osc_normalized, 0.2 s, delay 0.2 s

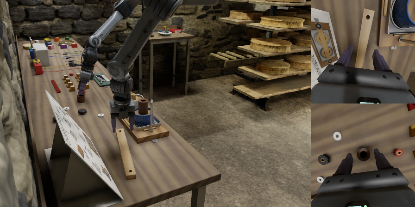R 553 -216 72, 36 3 -93, 7 -100 0, 64. L 368 314 97, 1 -16 -99, -100 -2 0, 61. Base. Camera 458 1302 653, -20 -89 -41, -98 22 1

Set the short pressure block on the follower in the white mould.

[0.001, 0.000, -0.072, -0.001, 0.004, 0.000, -0.37, 0.000, 0.000, 0.000, 0.000, 0.000, 0.000, -0.29, 0.000, 0.000, 0.000]
